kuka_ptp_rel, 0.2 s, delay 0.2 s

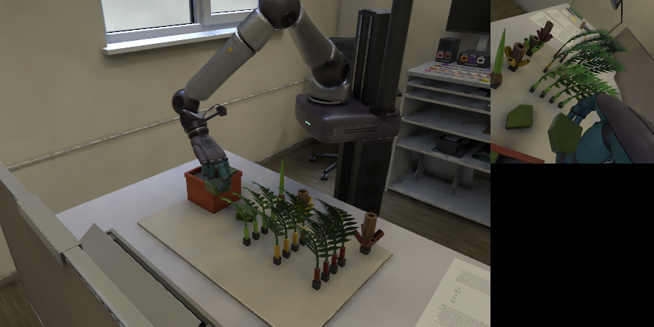R joints -38 56 -36 93 -110 -76 33, 465 212 149, 0 2 -100, -45 89 2, 51, tips 15 12 125, 24 78 126, 6 77 125, -10 42 56, -22 42 51. Torso joints 724. Base. Camera 575 1139 673, -18 -88 -45, -98 21 -1

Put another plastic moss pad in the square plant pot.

PTP_REL {A1 2.32, A2 0.33, A3 -0.74, A4 -0.16, A5 -2.65, A6 -1.55, A7 -4.18}
GRIP(35.7)
